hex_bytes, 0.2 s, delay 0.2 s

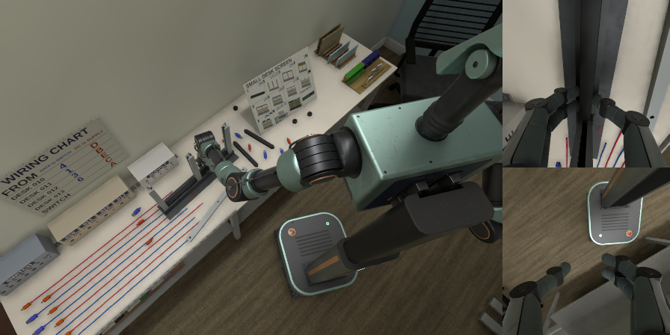R 622 1187 481, -3 100 -6, -98 -4 -21, 45, tips 0 -31 145, 12 30 146, -12 30 146. L -214 1210 582, -12 99 -5, 72 5 -70, 16, tips 0 16 145, 12 -16 147, -12 -17 147. Base. Camera 1271, 0 90 44, 100 0 0

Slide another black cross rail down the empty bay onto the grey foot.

800800800800800800A4D8008008008008008008008008007F67EF7AC800800800BCB8008408008007AF7FC8007CE7FE800800800
